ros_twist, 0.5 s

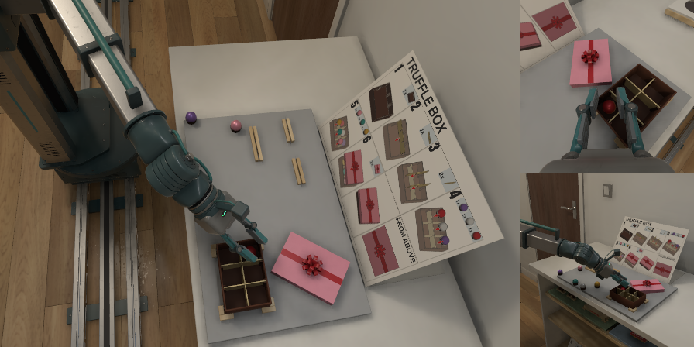R 488 -788 80, 60 -50 -62, -64 -77 0, 31. Camera 388 -1014 837, 17 45 -88, 98 -18 9

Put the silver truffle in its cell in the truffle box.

twist: {linear: {x: 0.000, y: 0.000, z: 0.003}, angular: {x: 0.00, y: 0.00, z: 0.00}}
gripper: {position: 0.033}
